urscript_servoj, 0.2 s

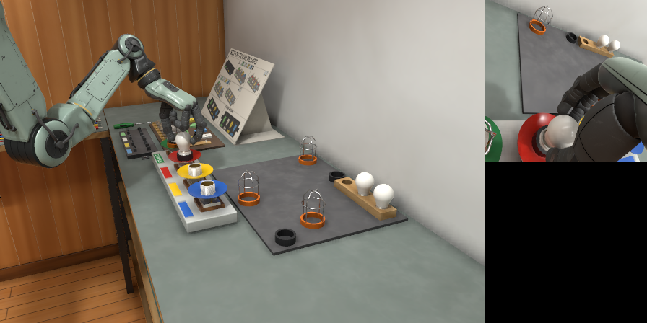R joints -57 11 109 -38 -107 64, 435 330 129, 0 0 -100, 92 -39 0, 46, tips 19 23 148, 31 88 150, 8 89 150, -13 50 69. Torso joints 704. Base. Camera 419 -762 512, 15 91 -39, 98 -17 -3
servoj([-0.9935, 0.1850, 1.8968, -0.6688, -1.8693, 1.1162])
rq_move(152)
set_thumb([0.019, 0.023, 0.148])
set_index([0.031, 0.088, 0.150])
set_middle([0.008, 0.089, 0.150])
set_ring([-0.013, 0.050, 0.069])
set_torso([0.704])
set_base([0.000, 0.000, 0.0000])

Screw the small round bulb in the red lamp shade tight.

servoj([-0.9516, 0.1143, 1.9925, -0.5645, -1.7287, 0.8695])
set_index([0.031, 0.089, 0.150])
set_ring([-0.013, 0.049, 0.076])
set_base([0.000, 0.000, -0.0002])
